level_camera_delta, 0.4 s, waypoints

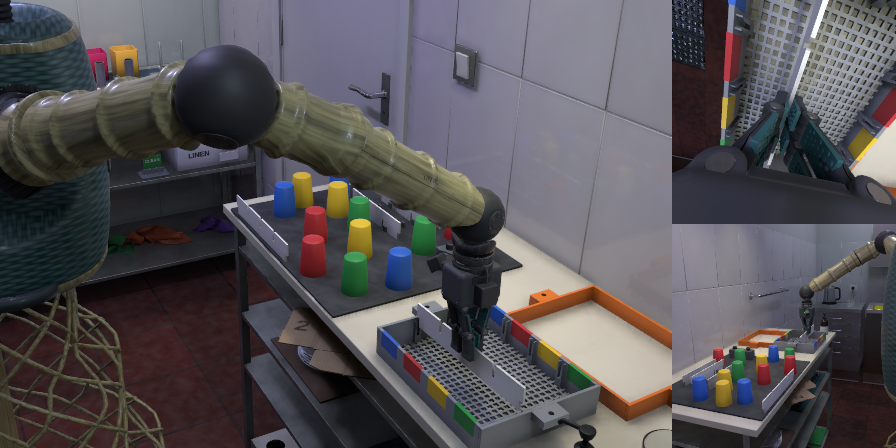R 222 754 1109, 1 100 -4, 89 0 46, 3. Base. Camera 841, 0 44 90, 100 -1 0

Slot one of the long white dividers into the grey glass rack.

R499514502501500500497 B500500500
